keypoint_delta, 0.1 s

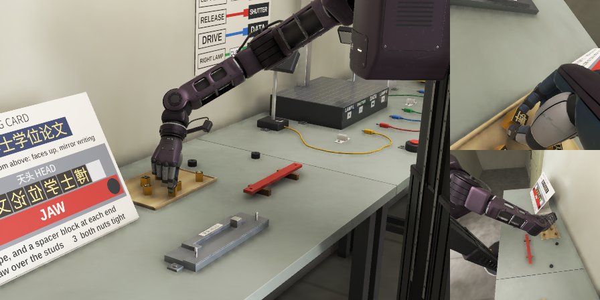R -108 618 1603, 0 100 0, -19 0 -98, 6, tips 13 26 104, 13 52 105, 6 37 59, -8 34 52, -18 33 47. Base. Camera 1448, 1 31 95, 100 -3 0

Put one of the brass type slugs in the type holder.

R501482499498501495500501506t501511496i502489496m500500498r500500499l500500498 B500500500
